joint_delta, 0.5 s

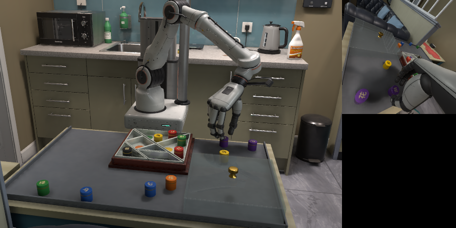R joints -59 21 99 -63 86 92, 454 385 846, 0 0 -100, 74 -67 0, 42, tips 21 35 177, 33 98 178, 9 98 178, -14 57 94, -31 55 85. Torso joints 373. Base. Camera 1637 336 1363, -93 -13 -36, -15 99 2

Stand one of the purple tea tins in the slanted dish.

R502508510509476520480t500510500i500489500m500489500r500500499l500500500 B500500500
